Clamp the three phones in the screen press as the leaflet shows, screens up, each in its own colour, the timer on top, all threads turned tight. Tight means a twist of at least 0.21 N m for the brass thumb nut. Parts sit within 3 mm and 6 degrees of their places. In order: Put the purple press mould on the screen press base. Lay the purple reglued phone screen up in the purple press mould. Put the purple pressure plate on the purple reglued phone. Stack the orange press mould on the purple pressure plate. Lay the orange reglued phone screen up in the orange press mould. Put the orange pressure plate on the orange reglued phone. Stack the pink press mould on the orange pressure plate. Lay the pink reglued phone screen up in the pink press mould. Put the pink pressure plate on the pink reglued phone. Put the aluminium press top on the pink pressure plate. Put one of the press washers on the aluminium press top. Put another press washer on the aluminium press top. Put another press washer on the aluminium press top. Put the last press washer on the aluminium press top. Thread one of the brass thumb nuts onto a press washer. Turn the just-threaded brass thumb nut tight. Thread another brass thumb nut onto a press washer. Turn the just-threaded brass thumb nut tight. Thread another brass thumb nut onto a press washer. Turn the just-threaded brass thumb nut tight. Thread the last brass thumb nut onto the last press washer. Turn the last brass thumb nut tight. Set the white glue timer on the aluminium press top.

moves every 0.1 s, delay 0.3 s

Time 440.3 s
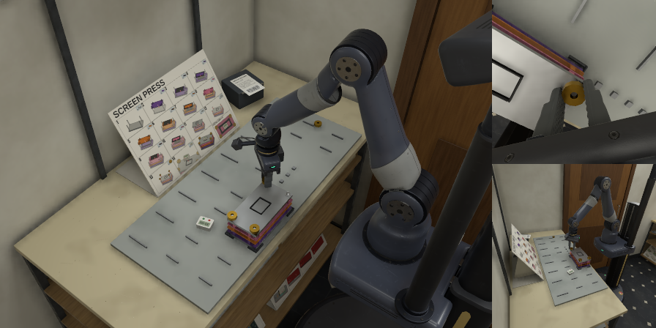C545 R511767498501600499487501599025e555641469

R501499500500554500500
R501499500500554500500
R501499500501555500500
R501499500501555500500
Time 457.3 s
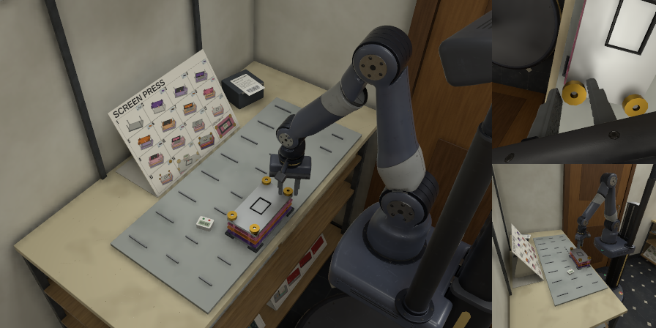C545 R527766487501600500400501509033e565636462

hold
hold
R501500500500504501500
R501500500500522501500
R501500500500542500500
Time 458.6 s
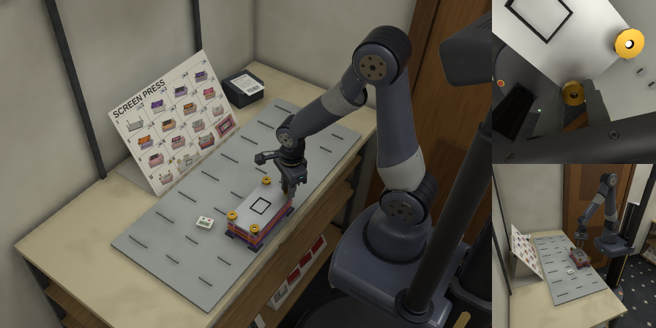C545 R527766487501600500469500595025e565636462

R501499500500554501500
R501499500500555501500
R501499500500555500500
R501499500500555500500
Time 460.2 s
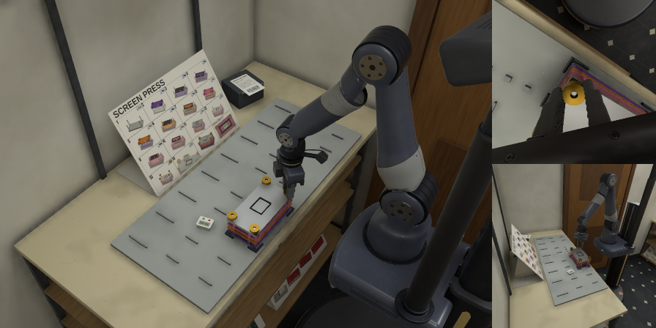C545 R527766487501600499513499401025e565636463

hold
hold
R500499500500500500510
R500499500500500500508
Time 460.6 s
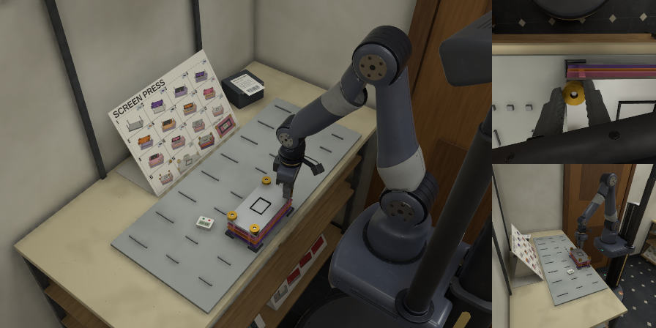C545 R527766487501600499465500406025e565636463

R501499500
hold
R501500500500497500500
R501500500500485500500
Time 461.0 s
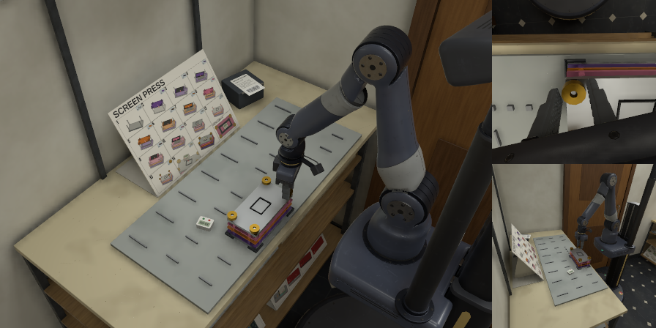C545 R527766487501600499465500406033e565636462

R501500500500470500500
R501499500500457500500
R501499500500449500500
R500500500500446500500
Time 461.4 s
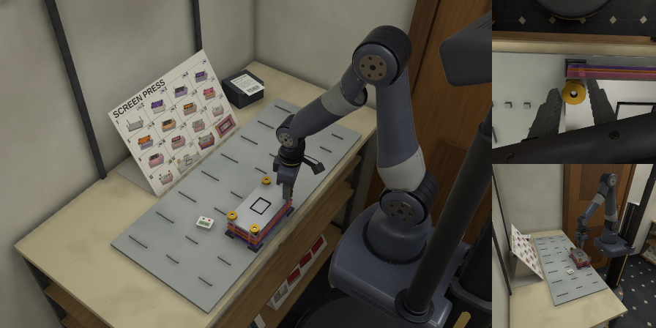C545 R527766487501600499474500403033e565636462

R500500500500446500500
R501500500500446500500
R501500500500445500500
R501499501500446500500
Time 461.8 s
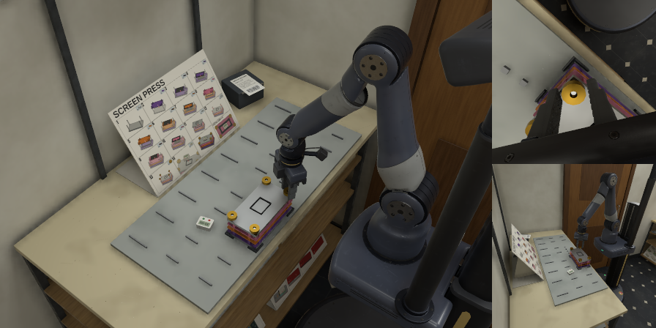C545 R527766486501600500545499411033e565635462

R500499501500445500500
R500500500500446500500
R501500500500445500500
R501500500500444500500
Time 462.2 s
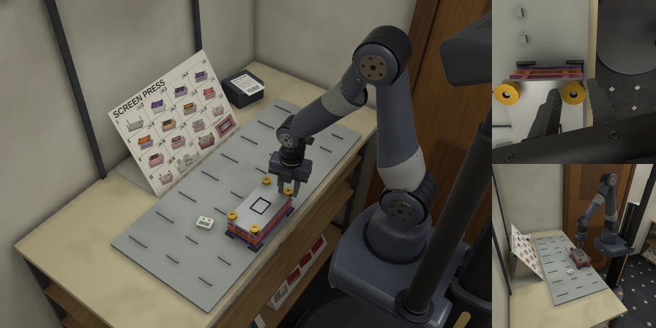C545 R527766487500600500596500473033e565635462

R501499500500444500500
R500500500500445499500
R500500500500446499500
R501500500500446500500
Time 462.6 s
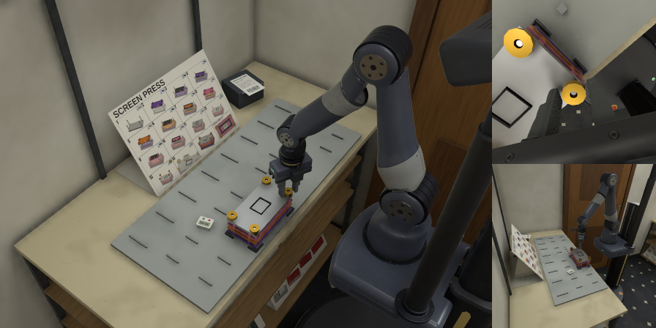C545 R527766487500600500585500553033e565635462

R501499500500446500500
R501499500500446500500
R500500500500445500500
R501500500500445500500
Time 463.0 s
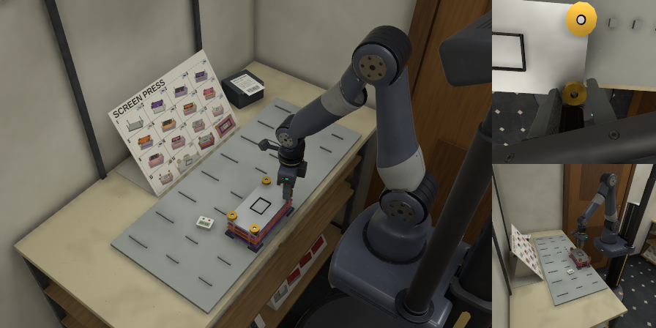C545 R527766487501600499517500599033e565636462

R501500500500446500500
R501499500500453500500
R501500500500463500500
R500500501501479500500
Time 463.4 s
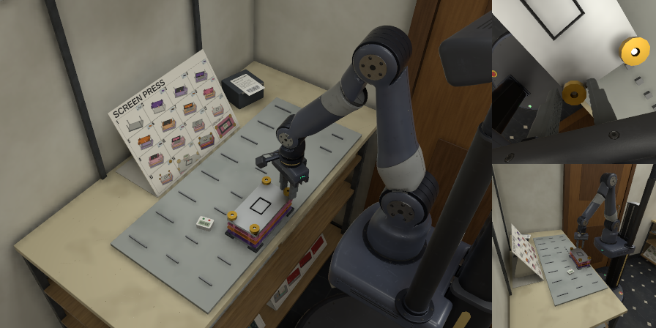C545 R527766486501600499439501579033e565636462

R500501501
R501500500500499500500
R501500500
hold
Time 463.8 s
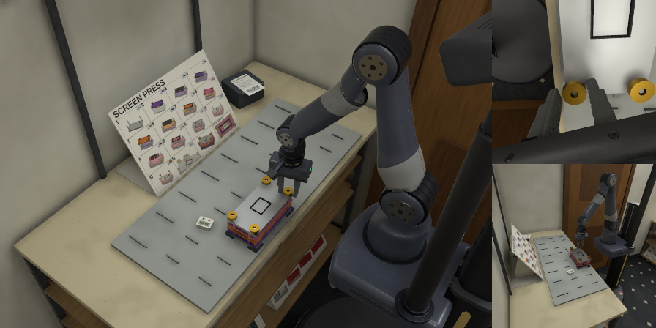C545 R527766487501600500407501536033e565636462

R500500500500500500480
hold
hold
hold
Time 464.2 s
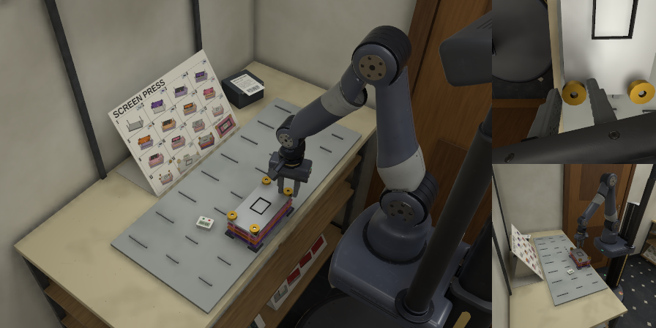C545 R527766487501600500406501535033e565636463

R501499500500503501500
R501499500500515501500
R501499500500530500500
R501499500500543500500
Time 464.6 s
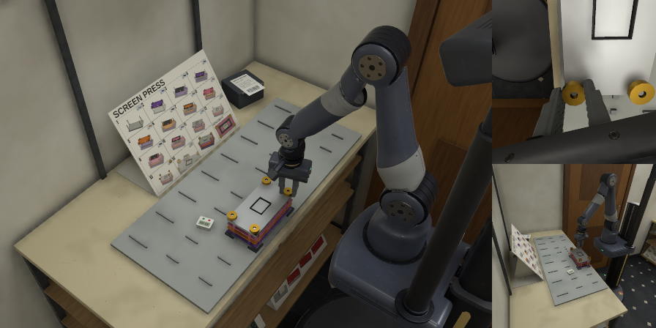C545 R527766487501600500406501535025e565636463

R501499500500551501500
R501499500500553501500
R501499500500554501500
R501499500500555501500
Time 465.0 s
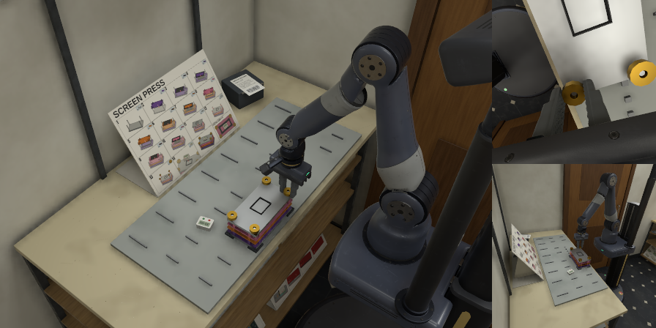C545 R527766487501600500428501570025e565636463

R501499500500555501500
R501499500500554500500
R501499500500555500500
R501499500500555501500
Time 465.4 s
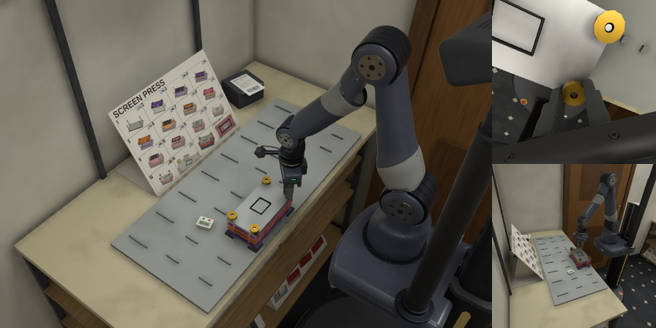C545 R527766487501600500503500600025e565636463

R501499500500556501500
R501499500500556500500
R501499500500555500500
R501499500500554500500
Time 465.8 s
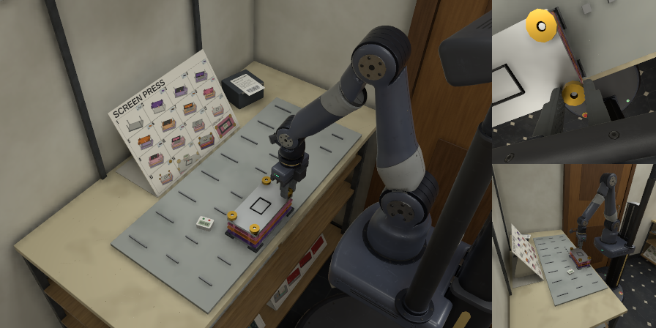C545 R527766487501600500575500566025e565636463

R501499500500555501500
R501499500500555501500
R501499500500555501500
R501499500500554501500
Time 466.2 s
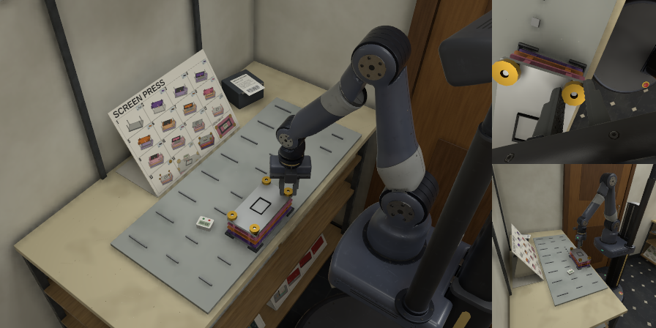C545 R527766487501600500599499488025e565636463

R501499500500555501500
R501499500500555501500
R500499500500555501500
R500499500501547500500
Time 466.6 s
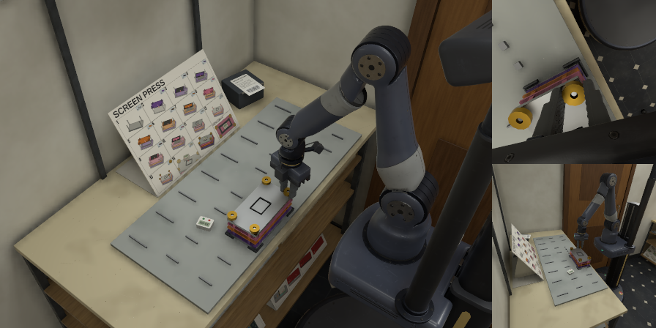C545 R527767487501600499558499419025e564636463

R500499500501538500500
R501499500500521500500
hold
hold
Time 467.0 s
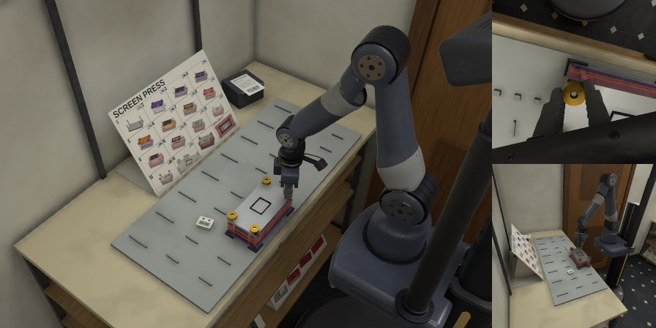C545 R527767487501600499483500401025e564636463

hold
R501498500501500500510
R501498500501500500508
hold
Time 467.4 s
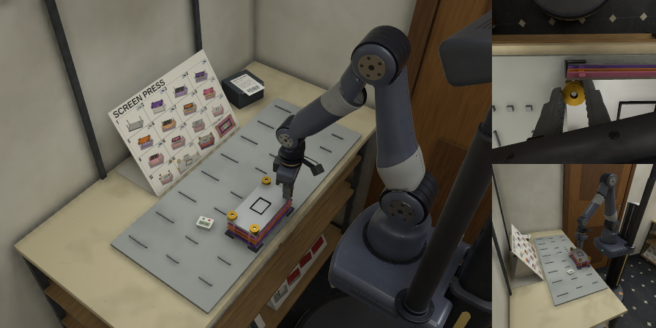C545 R527767487501600499465500406025e564636463

R500500500
R500500500500497500500
R501500500500485500500
R501500500500470500500
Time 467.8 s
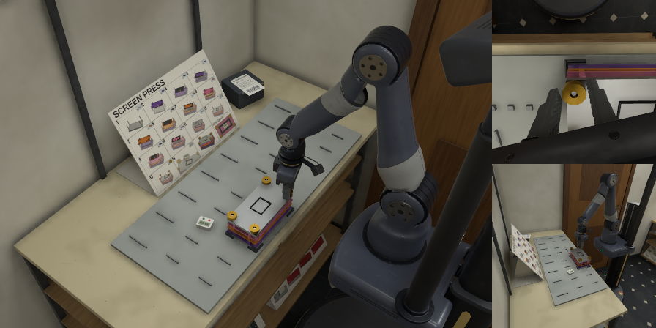C545 R527766486501600500465500406033e565636462

R501500501500457500500
R500500501500449500500
R500499500500446500500
R500499500500445500500
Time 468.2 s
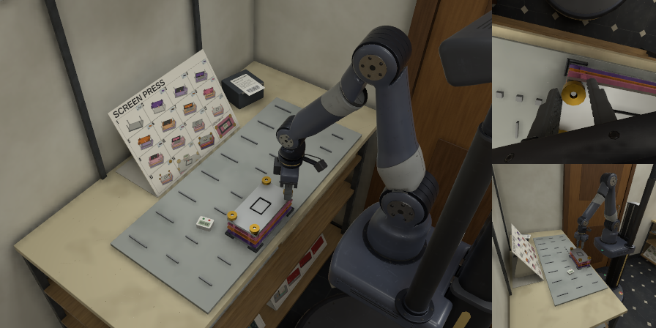C545 R527766486501600500496500400033e565636462

R501500500500446500500
R501500500500445499500
R501500500500445499500
R500499500500445500500
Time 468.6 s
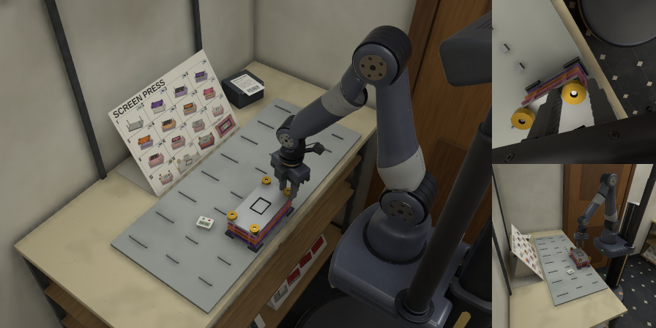C545 R527766487500600500570500429033e565636462

R501499500500445500500
R501500500500445500500
R501500500500445499500
R500500500500444499500
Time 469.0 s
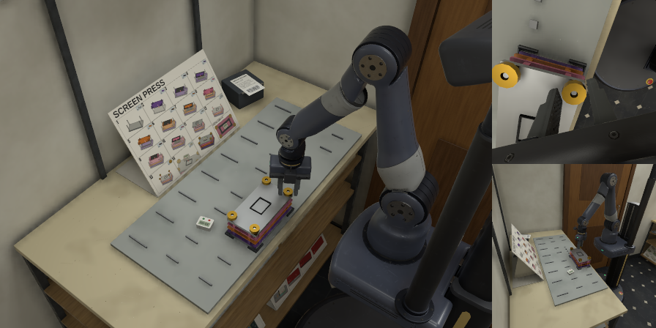C545 R527766487500600500600500504033e565636462

R500499500500445500500
R501500501500446500500
R501500501500445500500
R500500500500445499500
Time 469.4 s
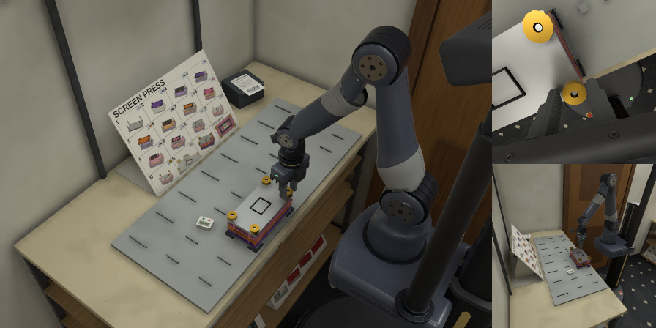C545 R527766486501600500564500577033e565636462

R501499500500446499500
R501499500500445500500
R501500500500446500500
R501500500500446500500
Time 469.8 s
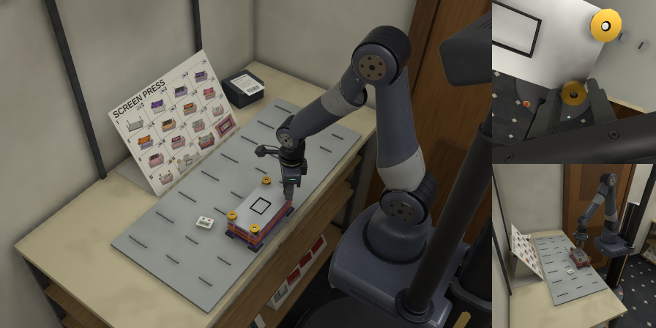C545 R527766487501600500485500599033e565636463

R500500500500454500500
R500499500500463500500
R501500500500479500500
R501501500
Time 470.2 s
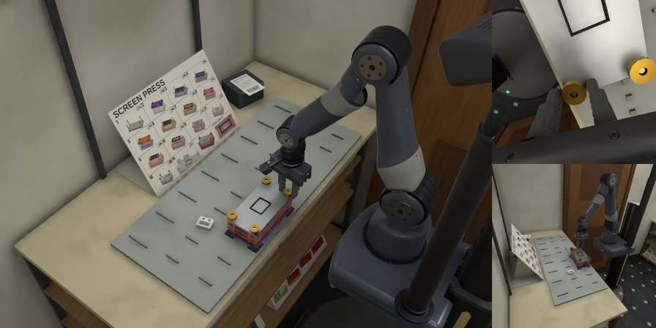C545 R527766487500600500419501558033e565636463

hold
hold
R500500500500500500480
hold
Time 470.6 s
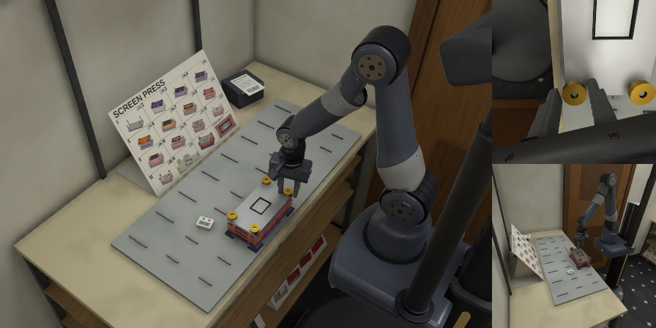C545 R527767486501600500406501535033e565636463

hold
hold
R501499501500503500500
R501499501500516500500
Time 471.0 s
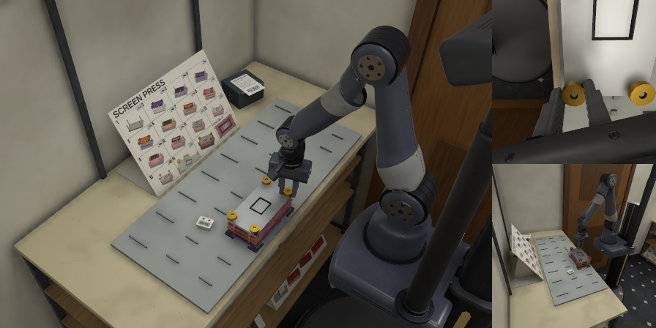C545 R527767486501600500406501535026e564636463

R501499500500531500500
R501499500500543500500
R501499500500551500500
R501499500500555501500
